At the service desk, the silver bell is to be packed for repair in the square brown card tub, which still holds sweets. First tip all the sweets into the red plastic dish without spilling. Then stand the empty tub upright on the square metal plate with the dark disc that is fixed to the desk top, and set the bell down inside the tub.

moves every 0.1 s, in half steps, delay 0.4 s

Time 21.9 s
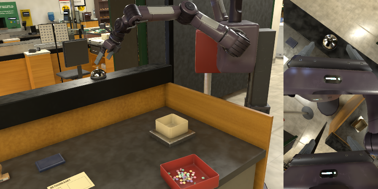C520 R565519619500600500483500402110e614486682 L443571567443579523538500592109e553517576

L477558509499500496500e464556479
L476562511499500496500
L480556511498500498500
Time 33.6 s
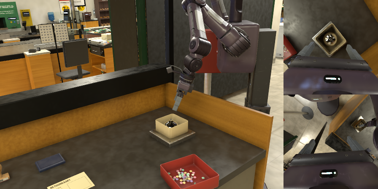C520 R565519619501600500483500402110e614487682 L531620525465593507519500598109e562506576

hold
hold
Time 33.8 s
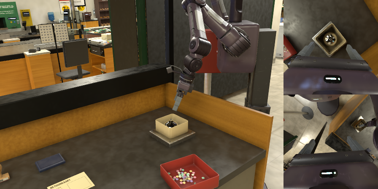C520 R565519619501600500483500402110e614487682 L531620525465593507519500598109e562506576

done
